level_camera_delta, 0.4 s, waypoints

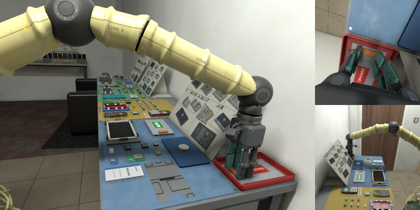R 264 330 493, 0 100 0, -29 0 96, 39. Base. Camera 354, 2 29 96, 100 -5 0

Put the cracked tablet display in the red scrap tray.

R500501499500499501512
